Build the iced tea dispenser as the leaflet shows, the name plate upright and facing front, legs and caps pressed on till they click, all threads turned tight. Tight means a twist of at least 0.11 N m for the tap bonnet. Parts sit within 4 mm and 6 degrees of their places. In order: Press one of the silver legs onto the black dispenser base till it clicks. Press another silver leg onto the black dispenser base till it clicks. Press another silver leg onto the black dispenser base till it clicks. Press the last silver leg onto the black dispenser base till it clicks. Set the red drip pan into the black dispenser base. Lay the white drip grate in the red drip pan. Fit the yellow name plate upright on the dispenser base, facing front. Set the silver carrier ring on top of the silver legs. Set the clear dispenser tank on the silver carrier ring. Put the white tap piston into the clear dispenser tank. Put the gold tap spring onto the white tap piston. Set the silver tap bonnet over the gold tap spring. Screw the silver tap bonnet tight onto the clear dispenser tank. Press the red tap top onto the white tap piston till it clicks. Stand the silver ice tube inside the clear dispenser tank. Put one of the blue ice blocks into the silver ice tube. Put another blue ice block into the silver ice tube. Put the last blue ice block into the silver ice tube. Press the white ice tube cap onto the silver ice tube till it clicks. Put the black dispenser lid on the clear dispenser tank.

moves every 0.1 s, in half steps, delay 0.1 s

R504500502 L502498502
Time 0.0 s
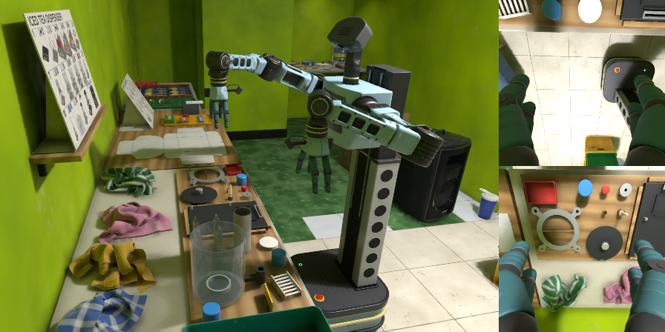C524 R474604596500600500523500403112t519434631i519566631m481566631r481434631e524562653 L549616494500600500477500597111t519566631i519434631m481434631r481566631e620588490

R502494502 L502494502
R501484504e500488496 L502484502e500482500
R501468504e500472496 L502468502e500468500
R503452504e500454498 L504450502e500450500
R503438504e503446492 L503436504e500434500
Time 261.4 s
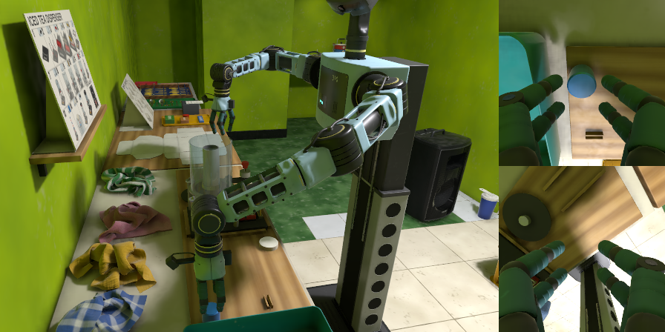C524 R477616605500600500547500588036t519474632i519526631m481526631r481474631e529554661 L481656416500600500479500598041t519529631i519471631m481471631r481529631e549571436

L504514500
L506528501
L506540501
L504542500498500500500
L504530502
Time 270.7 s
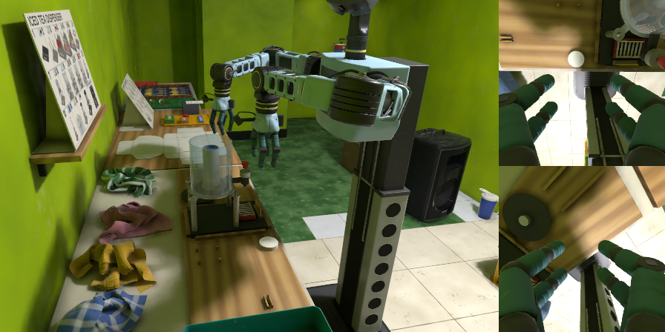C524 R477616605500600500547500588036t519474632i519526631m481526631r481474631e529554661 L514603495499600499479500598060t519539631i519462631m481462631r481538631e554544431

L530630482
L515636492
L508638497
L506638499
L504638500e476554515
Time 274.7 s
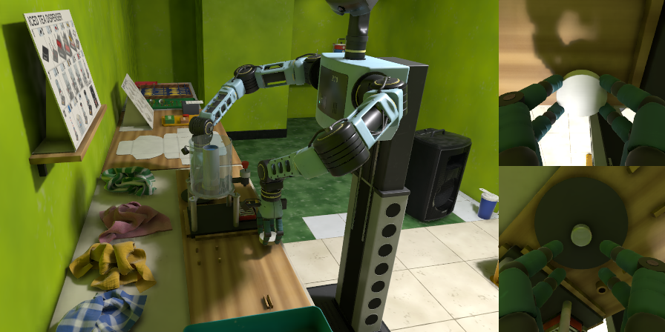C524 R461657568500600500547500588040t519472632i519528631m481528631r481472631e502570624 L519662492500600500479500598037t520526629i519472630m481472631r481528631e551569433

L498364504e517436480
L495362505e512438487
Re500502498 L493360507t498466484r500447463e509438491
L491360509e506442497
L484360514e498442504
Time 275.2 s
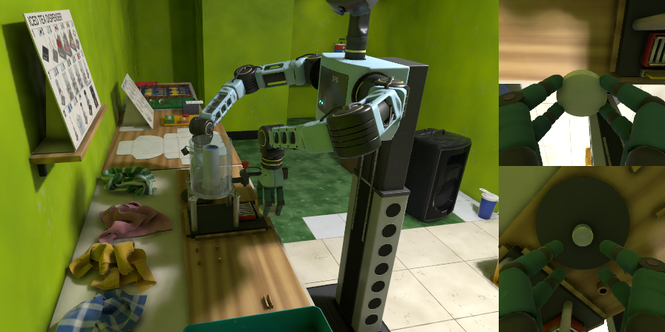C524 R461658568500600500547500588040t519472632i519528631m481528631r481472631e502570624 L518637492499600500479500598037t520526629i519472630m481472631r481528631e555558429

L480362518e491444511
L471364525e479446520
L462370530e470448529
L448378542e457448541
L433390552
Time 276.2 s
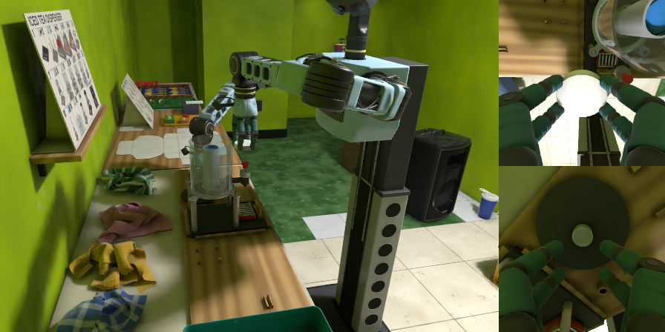C524 R461658568500600500547500588040t519472632i519528631m481528631r481472631e502570624 L497592507501600500479500598037t520526629i519473630m481472631r481528631e541539445

L395468580
L404490573
L418510562
L445530542
L469538522
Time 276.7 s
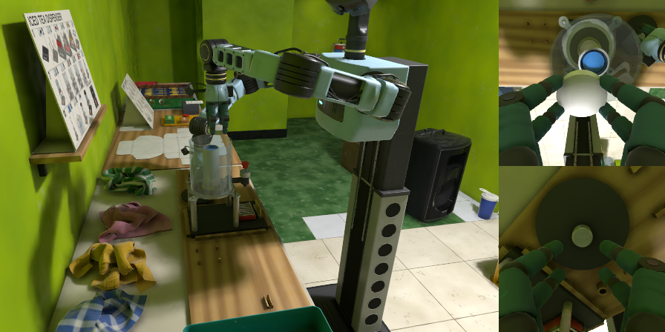C524 R460658568500600500547500588040t519472632i519528631m481528631r481472631e502570624 L477588522501600500479500598037t520526629i519473630m481472631r481528631e529538466

L489532507
hold
hold
hold
hold
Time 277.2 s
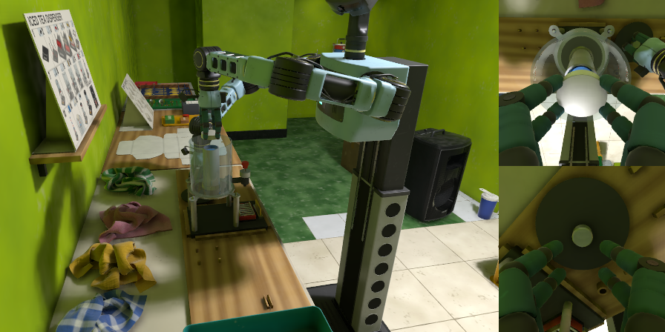C524 R461658568500600500547500588040t519472632i519528631m481528631r481472631e502570624 L473593525500600500479500598037t520526629i519473630m481472631r481528631e527541471

hold
hold
hold
L504500497i501552463m501553462r501447462
hold
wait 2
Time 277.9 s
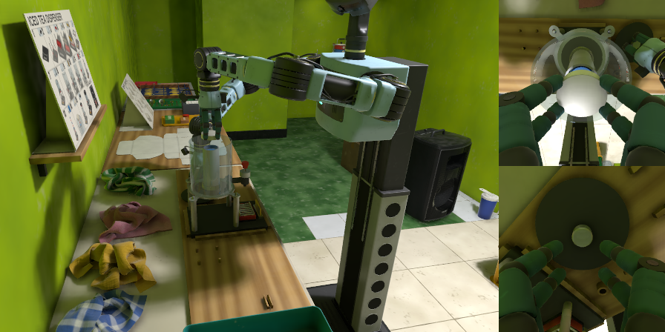C524 R461658568500600500547500588040t519472632i519528631m481528631r481472631e502570624 L473593525500600500479500598037t520526629i519473630m481472631r481528631e527541470

L502510498
L502522498
L502532498
L504536499
L504534499i501552463m501553462r501447462
L504528499i501552463m501553462r501447462
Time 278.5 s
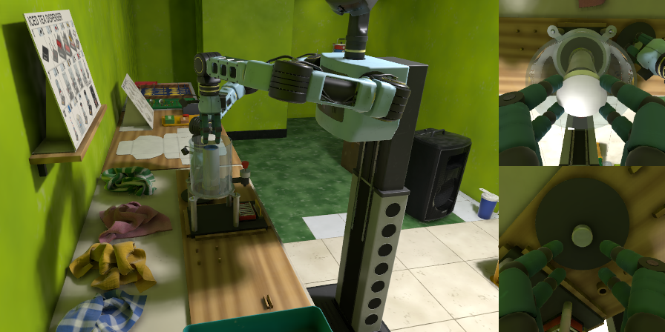C524 R460658568500600500547500588040t519472632i519528631m481528631r481472631e502570624 L473597525500600500479500598037t520526629i519473630m481472631r481528631e526543470

L502520498500500500500i501552463m501553462r501447462
L502516498t498466485i501552463m501553462r501447462
L502512498i501552463m501553462r501447462
L504510499i501552463m501553462r501447462
Li501552463m501553462r501447462
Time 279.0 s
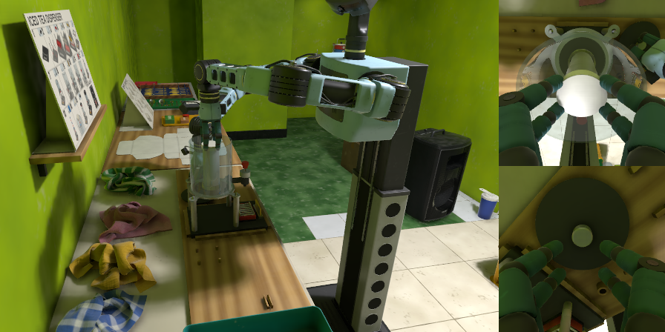C524 R460658568500600500547500588040t519472632i519528631m481528631r481472631e502570624 L473602525500600500479500598037t520526629i519473630m481472631r481528631e526545470

Li501552463m501553462r501447462
Li501552463m501553462r501447462
Li501552463m501553462r501447462
Li501552463m501553462r501447462
Li501552463m501553462r501447462
Li502552463m501553462r501447462
L502502498i502552463m502553462r502447462
L502506498i502552463m502553462r502447462
L502510498i502552463m502553462r502447462
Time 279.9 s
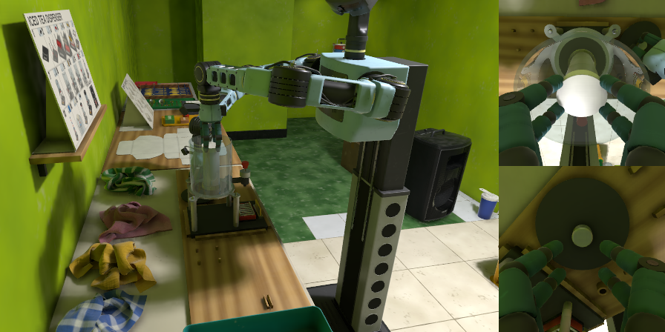C524 R460658568500600500547500588040t519472632i519528631m481528631r481472631e502570624 L473603525500600500479500598037t520526629i519473630m481472631r481528631e526545470

L504512499i502552463m502553462r502447462
L502516498i502552463m502553462r502447462
L502518498i502552463m502553462r502447462
L502518498i502552463m502553462r502447462
Lt499465482i500552464m500553463r500447463
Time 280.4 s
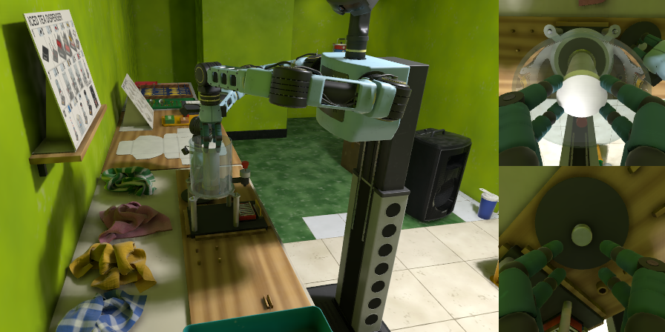C524 R461657568500600500547500588040t519472632i519528631m481528631r481472631e502570624 L473603525500600500479500598037t520526629i519473630m481472631r481528631e526546470

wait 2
L502510498
L502506498
L502500498
L502494498
L502494500
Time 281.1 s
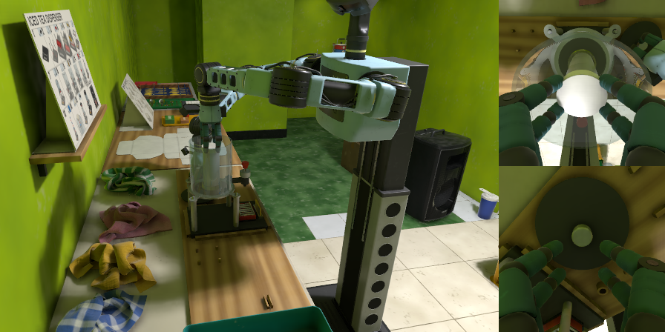C524 R461658568500600500547500588040t519472632i519528631m481528631r481472631e502570624 L473604525500600500479500598037t520526629i519473630m481472631r481528631e526546470

L504494502500500500500
L504496502
hold
L504500499
hold
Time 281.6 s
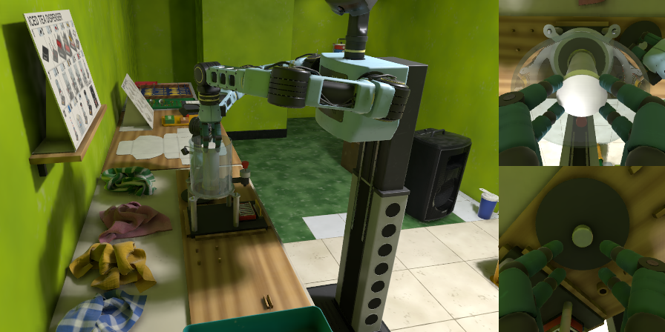C524 R460658568500600500547500588040t519472632i519528631m481528631r481472631e502570624 L473603525501600500479500598037t520526629i519473630m481472631r481528631e526546470

hold
hold
R502514500 Lt499481493i500531487m500532487r500468487
R500530500 L502498498t500499500i500500501m500499500r500499500
R500542500 Lt500502500i500498500m500498500r500502500
R502544500 L502494498t500504500i500497500m500497500r500504500
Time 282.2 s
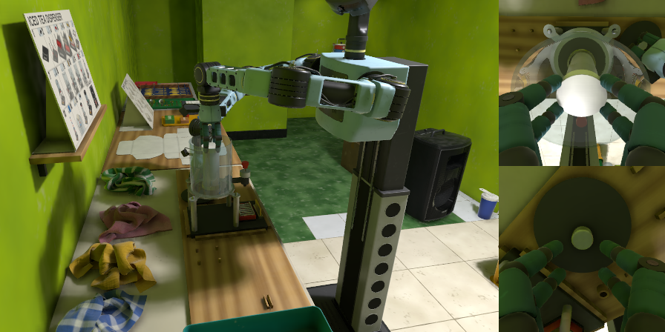C524 R460660568500600500547500588040t519472632i519528631m481528631r481472631e502571623 L473603525500600500479500598041t521527629i519470631m481470631r481529631e526546470

R502532500 L504484499t499506501i500495500m500495500r500506500
Rt500507500i500493500m500494500r500506500 L504466499t499507501i500494500m500495500r500506500
Rt500513500i500487500m500488500r500512500 L508442497t498505501i500496500r500504500
R504502500t500512500m500488500r500512500 L515424490t499502501r500501500
Rt500504499i500494499m500495499r500506499 L542430467e523460457
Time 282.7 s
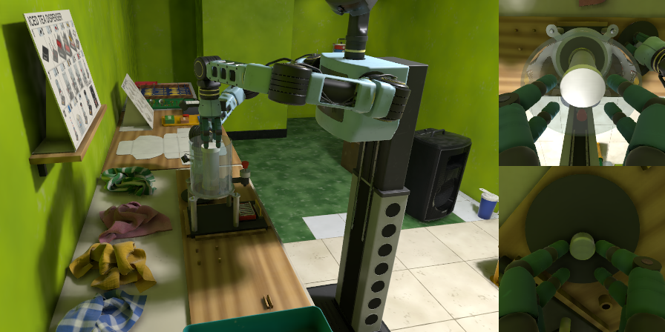C524 R460665568500600500547500588024t519480632i519521632m481521631r481479631e502574621 L473598525500600500479500598054t519535630i519464631m481464631r481536631e526544470

Rt500508496i500486494m500489495r500511495 L570450442
Rt500514493i500477489m500482491r500518491 L594478425
R502498498t500517492i500475488m500480490r500519490 L605500414
R502486498t500518493i500474488m500485493r500515493 L606514408
R502470498m500490495r500511495 L601524404
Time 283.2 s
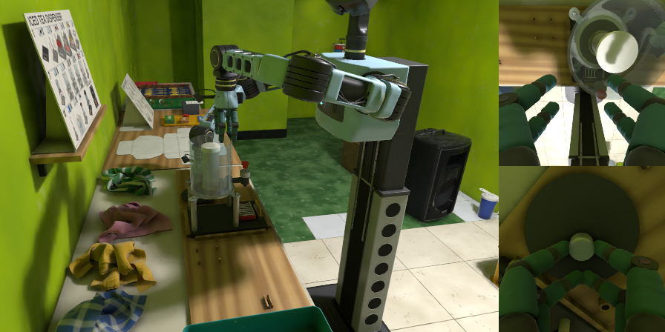C524 R460666568500600500547500588021t519482630i519519631m481506625r481494626e502574622 L487591513499600500479500598055t519535631i519464631m481464631r481536631e534538455

R502444500 L591532398
R502422500 L582540391
R502396500 L569546386
R502376498e497442522 L557552382
R502364498e498436520 L545554379
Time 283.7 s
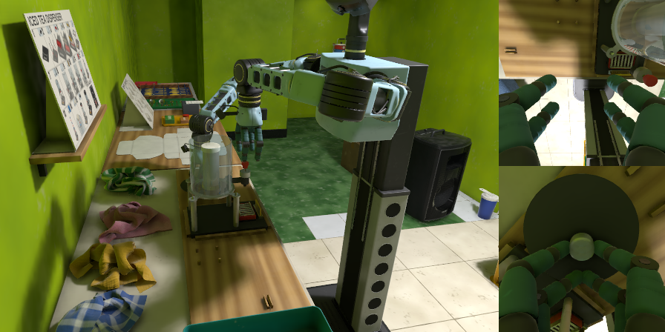C524 R460653568499600500547500588021t519482630i519519631m481506626r481495626e502569625 L503597492500600500479500598055t519535631i519464631m481464631r481536631e550542435

R502360498 L535558377
R504358497 L525560376
R505356495 L519558377
R505356491 L514556385
R507358489 L511550397e559518481
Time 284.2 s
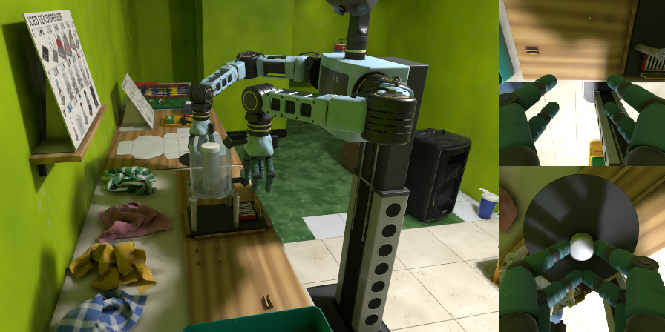C524 R461628567499600500547501588021t519482630i519519631m481506626r481495626e503557630 L508608471500600501479499598055t519535631i519464631m481464631r481536631e568550423

R508358485 L508542418
R511360479 L506530438
R514362469 L504518464
R519366460e495442461 L504508482
R525376443
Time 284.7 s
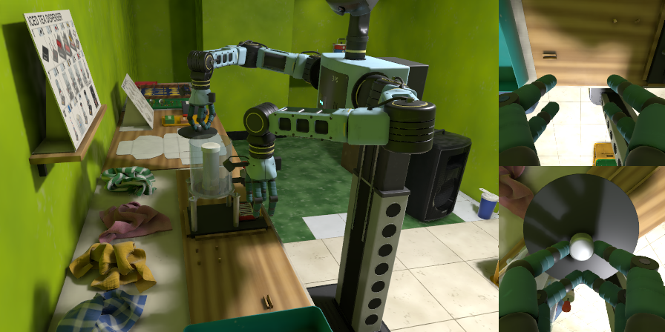C524 R462598563499600500547501588021t519482630i519519631m481506626r481495626e503547629 L509616454501600500479500598055t519535631i519464631m481464631r481536631e577553420

R532392423
R538426402
R544460387
R549490377
R550508375
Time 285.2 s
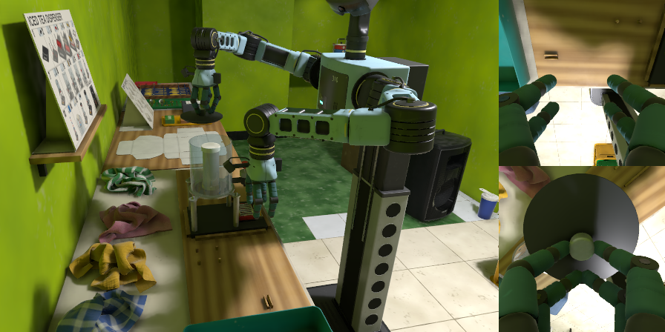C524 R468581545500600500547500588021t519482630i519519631m481506626r481495626e501538616 L509616453500600500479500598055t519535631i519464631m481464631r481536631e578553420

R549518381
R543524396
R533530426
R520534456
R510526481
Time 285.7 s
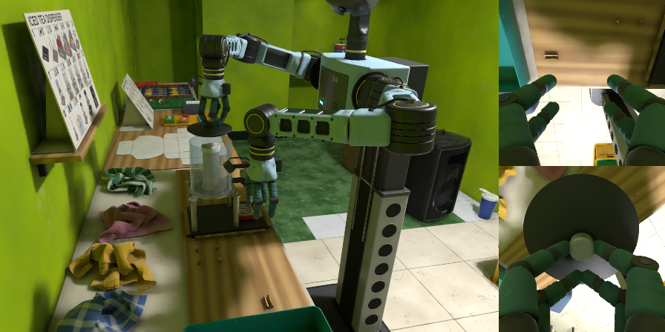C524 R476585524500600501547499588021t519482630i519519631m481506626r481495626e500538598 L509616453500600500479500598055t519535631i519464631m481464631r481536631e578553420

hold
hold
hold
hold
hold
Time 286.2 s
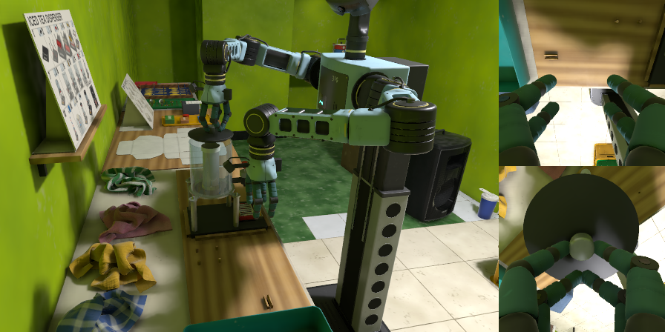C524 R477588522500600500547500588021t519482630i519519631m481506626r481495626e500539596 L509616453500600500479500598055t519535631i519464631m481464631r481536631e578553420

hold
R501500506 L501498504
R501500508 L501498506
R501500508 L501498506
Rt500517494i500473487
L501498504
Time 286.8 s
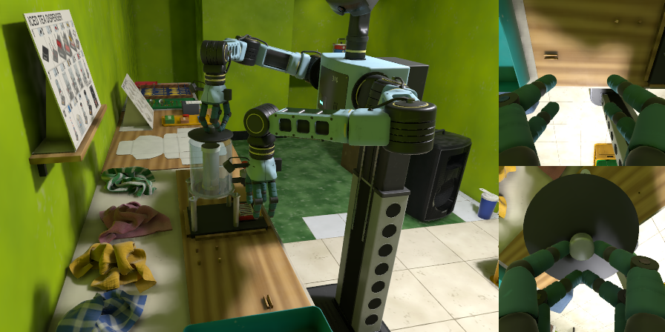C524 R477588523500600500547500588021t519482630i519519631m481506626r481495626e500540596 L509616454500600500479500598055t519535631i519464631m481464631r481536631e578553420

hold
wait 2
R504502502502500500500
R504506502
R504510502
R504512502
